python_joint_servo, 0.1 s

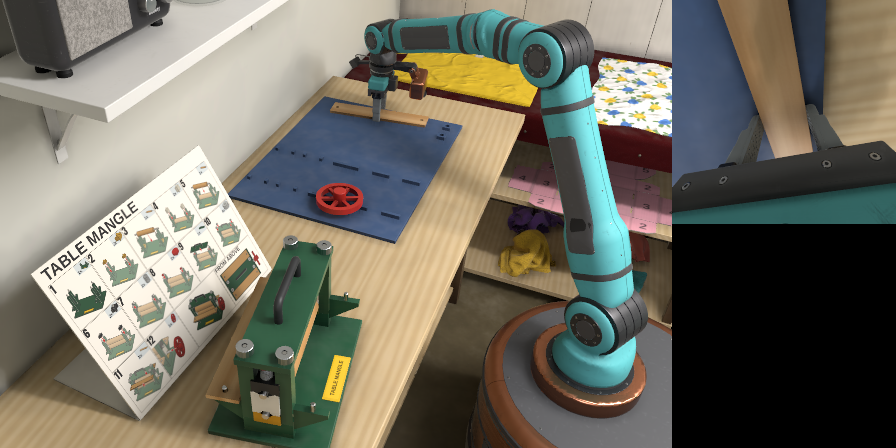R joints 34 23 86 0 70 144, 734 -455 23, 0 0 -100, 3 -100 0, 53. Base. Camera 299 1205 934, 25 -75 -61, -94 -33 1
arm.servo_j([0.595, 0.404, 1.503, 0.003, 1.227, 2.510])
arm.gripper.move(0.053)
base.move(0.000, 0.000, 0.000)

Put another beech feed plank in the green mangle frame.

arm.servo_j([0.596, 0.401, 1.498, 0.004, 1.235, 2.510])
arm.gripper.move(0.042)
